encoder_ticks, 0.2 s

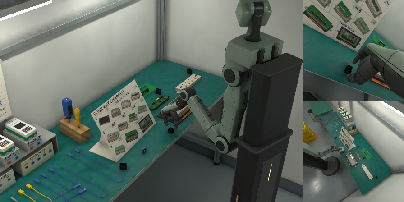R joints 0 -3 123 6 -90 -10, 497 38 51, -12 -3 -99, 97 20 -12, 28, tips 19 24 149, 20 89 150, 8 53 90, -14 48 80. Torso joints 652. Base. Camera -993 1283 1428, 68 -50 -53, -59 -81 0
2046,2009,3451,2112,1021,1932,28,19,24,149,20,89,150,8,53,90,-14,48,80,652,0,0,2048

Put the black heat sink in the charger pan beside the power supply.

2046,2004,3439,2112,1037,1931,23,20,28,149,20,85,150,8,53,90,-14,48,80,652,0,0,2048
